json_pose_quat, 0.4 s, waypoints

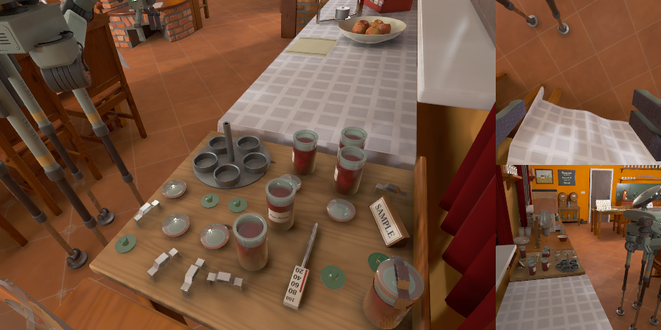R 413 255 209, 0 0 -100, 0 100 0, 120. Base. Camera 932 -781 504, -14 74 -66, 99 13 -7
{"arm": {"position": [0.413, 0.255, 0.209], "rotation": [0.000, -0.001, 1.000, 0.000], "gripper": 0.120}, "base": [0.000, 0.000, 0.000]}

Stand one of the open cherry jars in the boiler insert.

{"base": [0.023, -0.008, -0.031]}
